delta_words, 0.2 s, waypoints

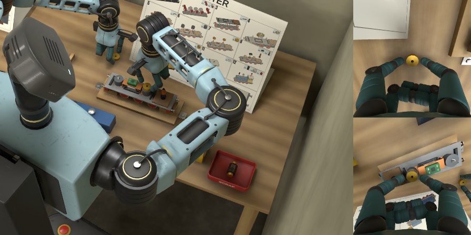R 5 1357 993, 0 100 0, -75 0 66, 29, tips 19 -22 131, 19 22 131, -19 -19 81, -19 12 104. L -126 1442 1152, 0 100 0, -36 0 -93, 32, tips 19 24 131, 19 -24 131, -19 19 81, -19 -12 104. Base. Camera 1459, 5 84 54, 100 -6 0

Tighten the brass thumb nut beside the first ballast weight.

R left 11 down 1 away 4 ccw 37 open 1i500500500m500498503r500509486 L down 1 open 1t500500500i500500501m500502504r500491487 B500500500
